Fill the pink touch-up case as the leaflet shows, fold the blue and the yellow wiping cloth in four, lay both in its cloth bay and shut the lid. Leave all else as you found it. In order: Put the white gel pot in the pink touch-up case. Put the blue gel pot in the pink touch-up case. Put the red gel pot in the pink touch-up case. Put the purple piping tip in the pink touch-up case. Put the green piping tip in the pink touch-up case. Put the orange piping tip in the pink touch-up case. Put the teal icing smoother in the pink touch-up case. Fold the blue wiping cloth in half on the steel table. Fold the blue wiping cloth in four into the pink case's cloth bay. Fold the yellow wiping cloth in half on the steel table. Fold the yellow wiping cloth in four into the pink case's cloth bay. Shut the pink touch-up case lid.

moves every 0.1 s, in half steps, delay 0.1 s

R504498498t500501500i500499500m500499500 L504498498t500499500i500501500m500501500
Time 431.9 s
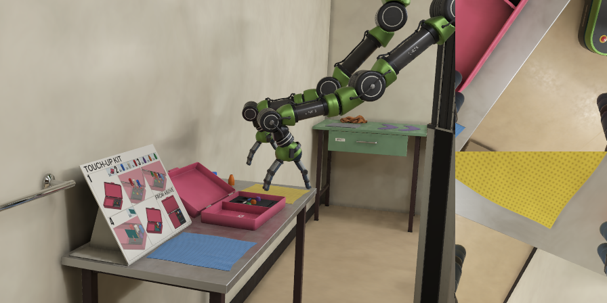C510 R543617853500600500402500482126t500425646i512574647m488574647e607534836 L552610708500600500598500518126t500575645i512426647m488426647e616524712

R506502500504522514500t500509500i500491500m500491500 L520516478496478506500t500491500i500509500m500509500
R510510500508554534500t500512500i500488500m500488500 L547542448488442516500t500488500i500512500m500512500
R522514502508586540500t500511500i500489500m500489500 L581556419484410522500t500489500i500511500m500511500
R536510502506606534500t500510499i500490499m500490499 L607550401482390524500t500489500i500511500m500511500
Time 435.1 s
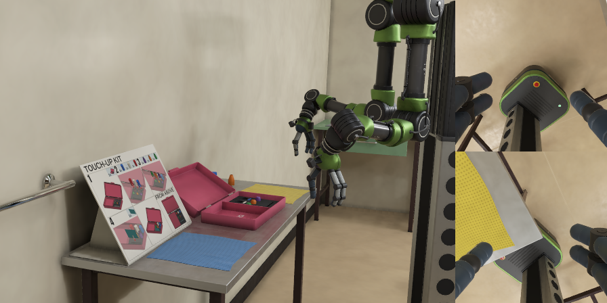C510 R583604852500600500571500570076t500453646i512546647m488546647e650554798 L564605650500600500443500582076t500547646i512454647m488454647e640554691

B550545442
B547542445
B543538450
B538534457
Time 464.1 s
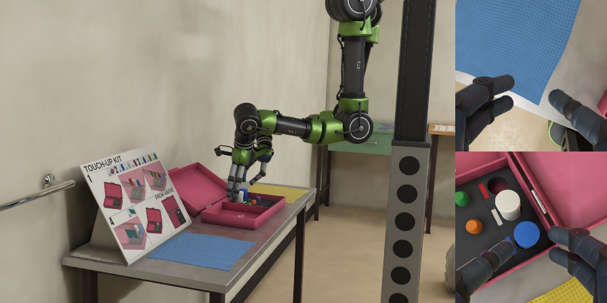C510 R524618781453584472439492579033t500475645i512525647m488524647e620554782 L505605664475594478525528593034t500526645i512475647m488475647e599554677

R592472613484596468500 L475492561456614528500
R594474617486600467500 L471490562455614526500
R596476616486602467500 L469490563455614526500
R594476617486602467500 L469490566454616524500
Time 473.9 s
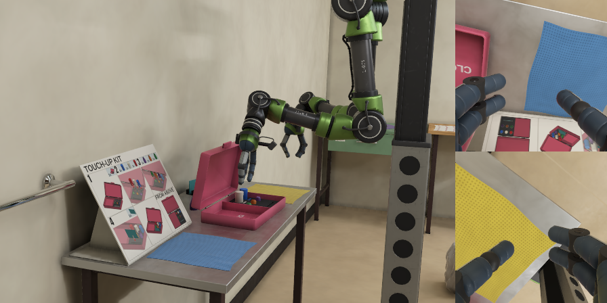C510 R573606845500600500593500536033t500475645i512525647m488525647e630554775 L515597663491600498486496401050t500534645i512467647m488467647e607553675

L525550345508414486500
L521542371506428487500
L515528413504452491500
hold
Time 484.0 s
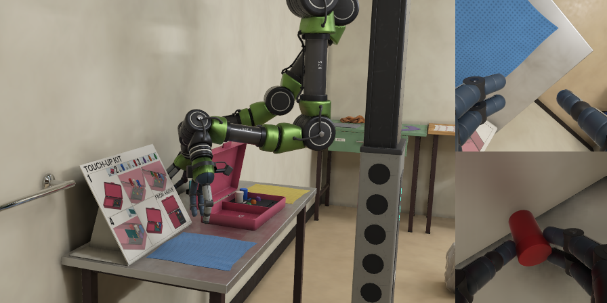C510 R446619755445583506443468425024t500479645i512520646m488521646e550542743 L485606604500600501534501406050t500534645i512467647m488467647e563554643

R481390448507486535500
R485390446505486536500
R494392446506486538500
R500392444505486536500
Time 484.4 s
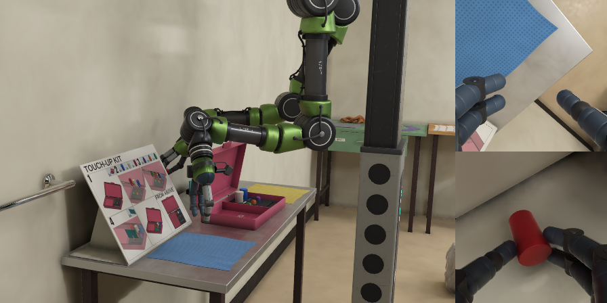C510 R443602747431572503455461420024t500479645i512520646m488521646e560547741 L485606604500600501534501406050t500534645i512467647m488467647e563554643

R507390445503486537500
R513388444503486537500
R522390446503486537500
R525394448502486536500
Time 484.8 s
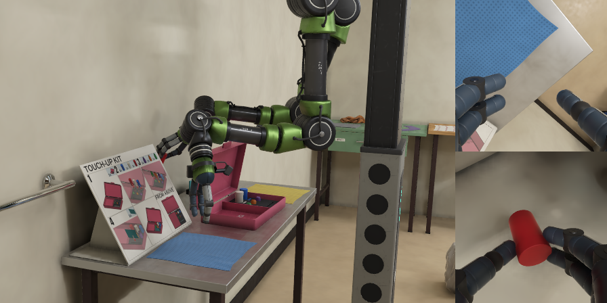C510 R444587739419559500468456416024t500479645i512520646m488521646e569550740 L485606604500600501534501406050t500534645i512467647m488467647e562554643

R529398451500486535500
R533400453499488533500
R542396450497488534500
R554388445496486537500
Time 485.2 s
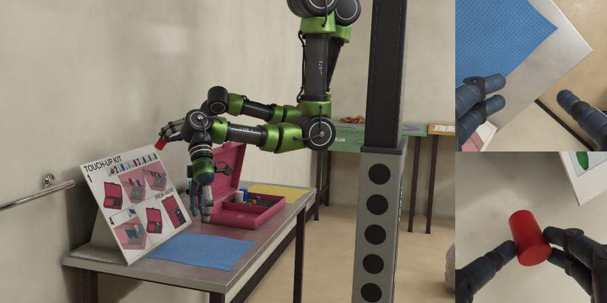C510 R448571731410544494482451415024t500479645i512520646m488521646e578552740 L485606604500600501534501406050t500534645i512467647m488467647e562554643

R568384435494484538500
R582386427490480538500
R594412415483478531500
R603450403479478519500
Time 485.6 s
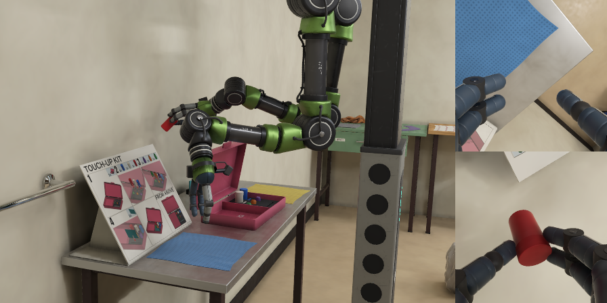C510 R458553721405526485499446416024t500479645i512520646m488521646e591554743 L485606604500600501534501406050t500534645i512467647m488467647e562554643

R603498396476478502500
R601544395476480486500
R596580402479482473500
R593602413485486462500
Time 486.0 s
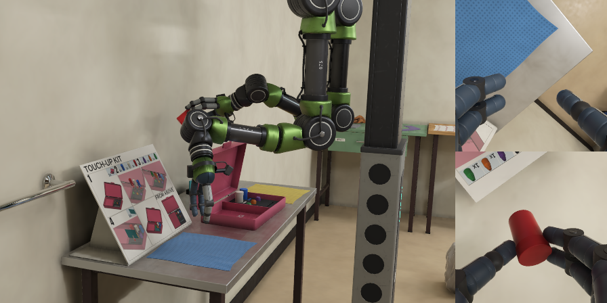C510 R473553705406522472508436423024t500479645i512520646m488521646e600554747 L485606604500600501534501406050t500534645i512467647m488467647e562554642

R588608428489488458500
R581604444494492457500
R574594459497494460500
R570588473501496462500
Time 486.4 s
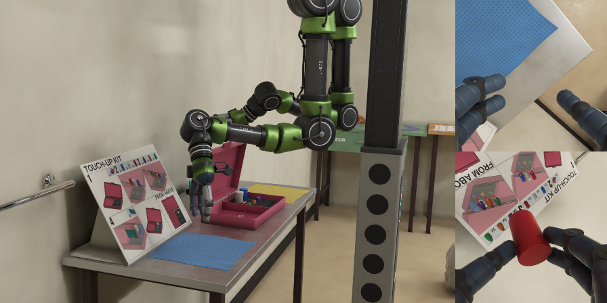C510 R486569694414538465499431427024t500479645i512520646m488521646e602554750 L485606604500600501534501406050t500534645i512467647m488467647e562554642

R570590489505500460500
R575598502507502457500
R578606526511508452500
R575608553514514452500
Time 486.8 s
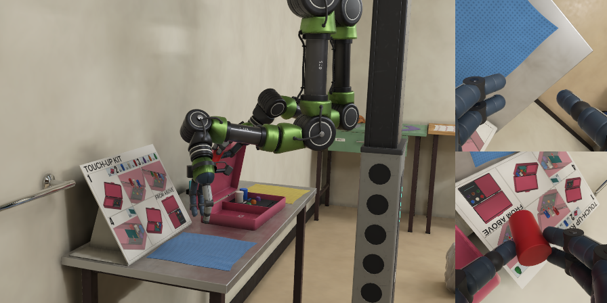C510 R497584692425556466484435426024t500479645i512520646m488521646e604554751 L485606604500600501534501406050t500534645i512467647m488467647e562554642

R566602584518522455500
R551592611520528458500
R538580633518534464500
R529566645518536471500
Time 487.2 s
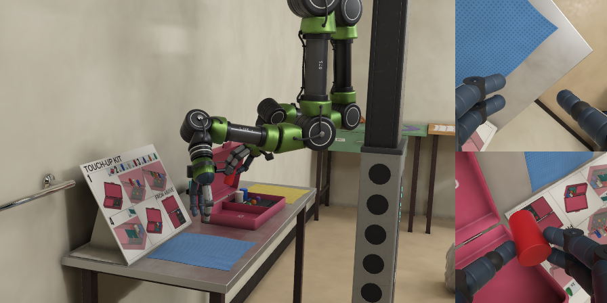C510 R507600705437575480462448424024t500479645i512520646m488521646e606553752 L485606604500600501534501406050t500534645i512467647m488467647e562554642

R524556648518538476500
R523548642517536481500
R521542631516534484500
R520536618514530487500
